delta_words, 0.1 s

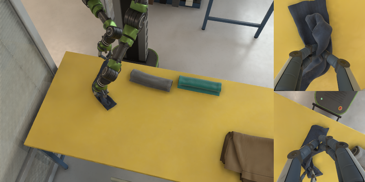R -249 1420 1022, -4 100 -1, 97 4 25, 0, tips 0 -10 147, 12 7 148, -12 6 148. L -277 1497 782, -7 100 3, -92 -5 -38, 0, tips 0 8 147, 12 -8 148, -12 -8 148. Base. Camera 2328, -3 88 47, 100 3 0

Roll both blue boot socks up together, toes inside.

R left 2 down 2 away 2t500511495i500490496m500491496 L right 0t500489495i500509496m500509496 B500500500
